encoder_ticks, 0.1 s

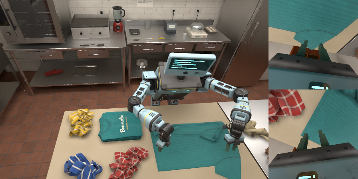R joints 132 34 -94 73 98 -94 -5, 620 -245 946, 1 -1 -100, -70 71 -1, 36. L joints 138 33 -105 75 -87 75 -139, 675 236 948, 29 0 -96, 0 100 0, 39. Torso joints 343. Base. Camera 1173 -527 2004, -74 10 -67, 11 99 3
3554,2437,976,2882,3158,975,1988,36,3614,2426,858,2899,1062,2905,467,39,343,0,0,2048

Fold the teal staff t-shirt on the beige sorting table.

3539,2416,980,2838,3141,980,1866,36,3595,2410,859,2858,1036,2866,451,39,343,0,0,2048
